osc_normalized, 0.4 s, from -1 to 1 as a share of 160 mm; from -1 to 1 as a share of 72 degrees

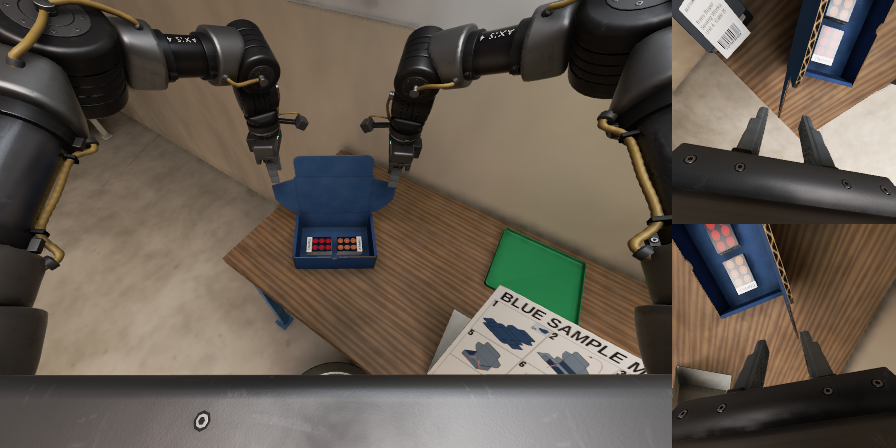R 609 -151 256, 4 1 -100, 99 -12 4, 40. L 624 159 256, -1 0 -100, -100 -2 1, 39. Base. Head 0 54. Camera 124 -2 711, 59 0 -81, 0 -100 0

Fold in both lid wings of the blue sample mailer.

[0.085, 0.003, 0.002, -0.006, 0.031, 0.071, 0.27, 0.013, -0.004, -0.002, -0.001, 0.004, -0.007, 0.29, 0.000, 0.000, 0.000, 0.000, 0.000]
